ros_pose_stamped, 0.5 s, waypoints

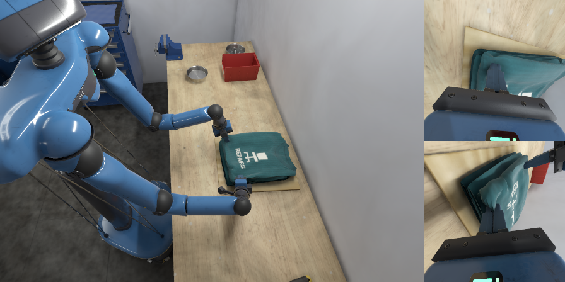R 621 -130 963, 22 79 -57, -2 58 81, 6. L 598 113 958, 31 -4 -95, 95 3 31, 0. Base. Camera 383 -621 1991, 10 57 -81, 99 -14 3
right_pose: {position: {x: 0.6207, y: -0.1300, z: 0.9633}, orientation: {x: 0.044, y: 0.884, z: 0.454, w: 0.104}}
right_gripper: {position: 0.0057}
left_pose: {position: {x: 0.5979, y: 0.1127, z: 0.9577}, orientation: {x: 0.689, y: 0.706, z: 0.095, w: 0.128}}
left_gripper: {position: 0.0000}
base: {forward: 0.0000, left: 0.0000, turn_left: 0.000}

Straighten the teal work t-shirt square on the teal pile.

right_pose: {position: {x: 0.6187, y: -0.1384, z: 0.9617}, orientation: {x: 0.048, y: 0.885, z: 0.452, w: 0.104}}
right_gripper: {position: 0.0000}
left_pose: {position: {x: 0.5977, y: 0.1128, z: 0.9565}, orientation: {x: 0.690, y: 0.706, z: 0.094, w: 0.125}}
base: {forward: 0.0005, left: 0.0000, turn_left: 0.000}
